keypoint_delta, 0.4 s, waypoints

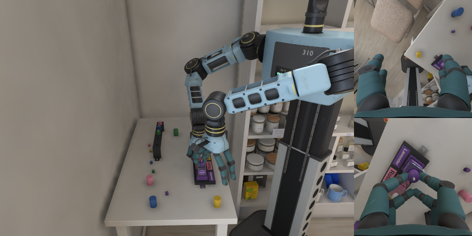R 71 650 843, 0 100 0, -81 0 -59, 14, tips 18 -14 129, 19 16 131, -19 5 126, -19 -4 126. L 99 499 606, 0 100 0, -59 0 81, 112, tips 19 66 131, 19 -66 131, -19 -66 131, -19 66 131. Base. Camera 741, -2 46 89, 100 4 0

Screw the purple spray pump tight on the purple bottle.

R514500503492500477508500524t500531481i500453462m500465470r500534471 L500500500501500500501500500 B500500500
